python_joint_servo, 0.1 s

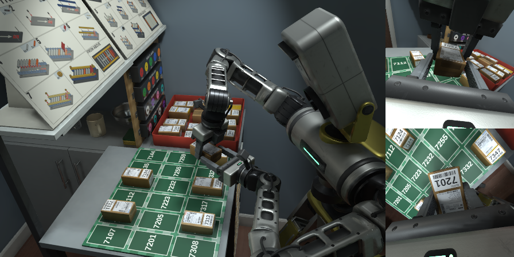R joints 125 51 -103 127 -75 99 133, 346 -214 173, 13 -22 -97, -87 -50 0, 54. L joints 82 10 -103 127 -20 -58 -82, 328 -185 174, 49 -87 0, -87 -49 0, 68. Torso joints 366. Base. Camera 546 568 783, -17 -82 -54, -97 23 -5
right.servo_j([2.173, 0.883, -1.794, 2.216, -1.311, 1.728, 2.318])
right.gripper.move(0.054)
left.servo_j([1.423, 0.183, -1.796, 2.208, -0.341, -1.005, -1.435])
left.gripper.move(0.068)
torso.move(0.366)
base.move(0.000, 0.000, 0.000)

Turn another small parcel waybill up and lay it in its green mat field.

right.gripper.move(0.048)
left.servo_j([1.423, 0.182, -1.796, 2.209, -0.340, -1.006, -1.436])
left.gripper.move(0.076)
